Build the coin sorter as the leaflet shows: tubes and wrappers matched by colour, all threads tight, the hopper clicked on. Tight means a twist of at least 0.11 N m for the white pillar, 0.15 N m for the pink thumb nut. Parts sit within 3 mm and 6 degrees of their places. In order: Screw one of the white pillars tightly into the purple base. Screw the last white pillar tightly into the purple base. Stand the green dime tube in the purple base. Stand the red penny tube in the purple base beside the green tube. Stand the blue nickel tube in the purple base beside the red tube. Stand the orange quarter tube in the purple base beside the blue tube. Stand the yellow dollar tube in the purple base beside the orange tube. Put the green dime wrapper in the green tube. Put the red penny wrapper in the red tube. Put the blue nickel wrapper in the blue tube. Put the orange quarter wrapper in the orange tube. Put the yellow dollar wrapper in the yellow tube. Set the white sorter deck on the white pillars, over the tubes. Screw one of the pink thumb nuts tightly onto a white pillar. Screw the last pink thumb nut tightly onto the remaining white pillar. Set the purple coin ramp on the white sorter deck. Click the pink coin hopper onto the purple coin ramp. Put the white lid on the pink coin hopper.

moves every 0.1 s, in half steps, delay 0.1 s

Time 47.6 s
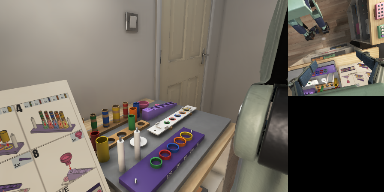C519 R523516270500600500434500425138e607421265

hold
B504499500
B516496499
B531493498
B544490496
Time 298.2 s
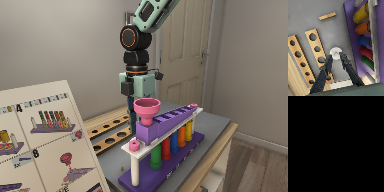C519 R496570366500600500575500434030e551441330

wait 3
R498514499
R499528497501500498500
R499530497
R500522500500500500484
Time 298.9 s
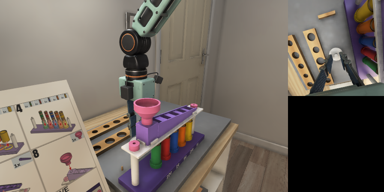C519 R496574366501600500575500434030e549442330

R502514501
hold
hold
R500498500500500500497
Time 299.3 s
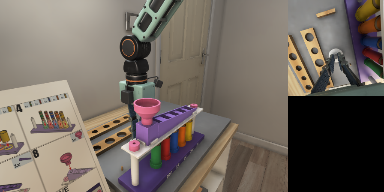C519 R496576366500600500575500434015e548444331

hold
hold
R500500500500500500496
R500500500500500500508
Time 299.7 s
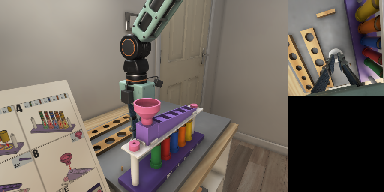C519 R496576366500600500575500434014e548444331

R500498500
R500482500
R500462500
R499428497
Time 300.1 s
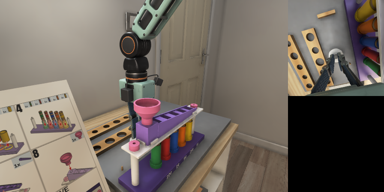C519 R496574366500600500575500434014e549443331

R501400494
R503380488
R505376480
R507376469
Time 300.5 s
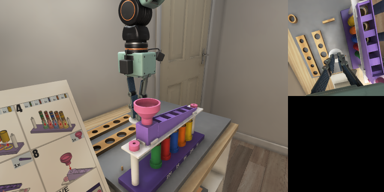C519 R496551364500600500575500434014e558434325

R509380457
R513390435
R517408417
R518438399
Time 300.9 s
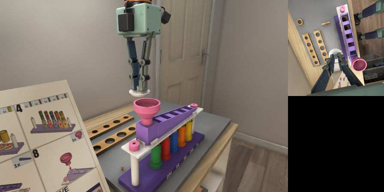C519 R499527353500600500575500434014e570426316

R518466395
R515496411
R511516439
R505522468
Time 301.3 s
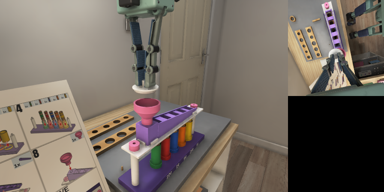C519 R502521333500600500575500434014e581421307

R503518488
R501512498500500500500
hold
hold
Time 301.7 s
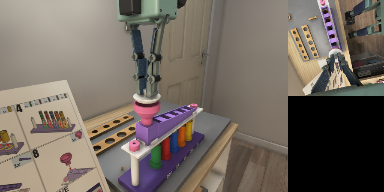C519 R503524330500600500575500434014e581421306

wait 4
R500506500
R500512500
R498516499
R498514499
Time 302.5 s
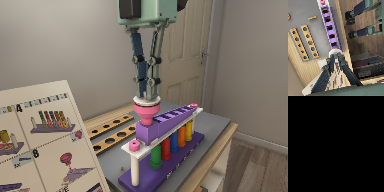C519 R503526330500600500575500434014e580421306

R498508499
hold
hold
R500500500500500500511
hold
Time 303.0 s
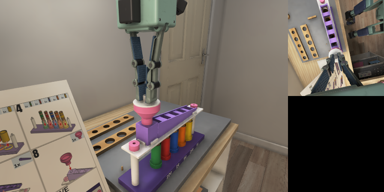C519 R502527330500600500575500434014e580422306

hold
hold
R500490500
R500472500
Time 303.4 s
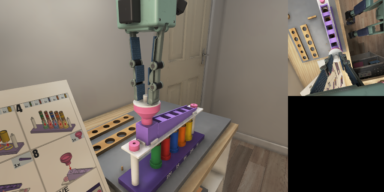C519 R502527330500600500575500434025e580422306

R503444499
R508412498
R516398496500500500540
R524404491500500500540
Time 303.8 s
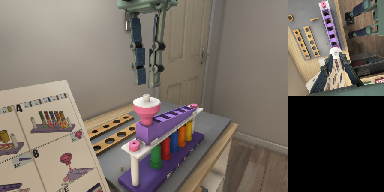C519 R503519330500600500575500434025e584421305

R524430491499500497540
R520454493499500497540
R512478495500500500540
R505492499500500500540
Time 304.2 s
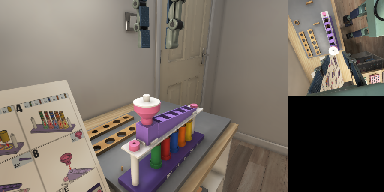C519 R507500328500600500575500434052e591419302

R503500499499500497540
R499502502499500497540
R500502500500500500540
R500500500500500500540
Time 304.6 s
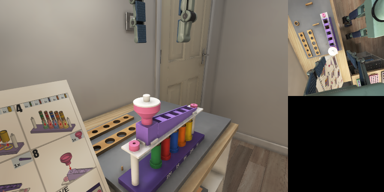C519 R508499328501600500575499434091e592419302

R500500500500500500534
hold
hold
hold
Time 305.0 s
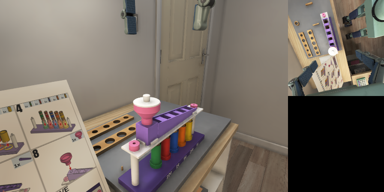C519 R508499328501600500575499434138e592419302

hold
hold
hold
hold
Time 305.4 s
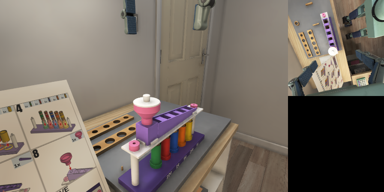C519 R508499328501600500575499434138e592419302

hold
hold
hold
hold
